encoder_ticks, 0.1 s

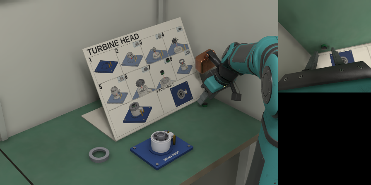R joints 62 -17 132 28 45 -59, 347 -378 33, 47 -17 -87, 33 94 0, 43. Camera -79 820 787, 43 -75 -50, -87 -50 -1
2753,1855,3554,2372,2561,1373,43

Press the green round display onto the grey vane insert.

2752,1861,3564,2379,2547,1364,43
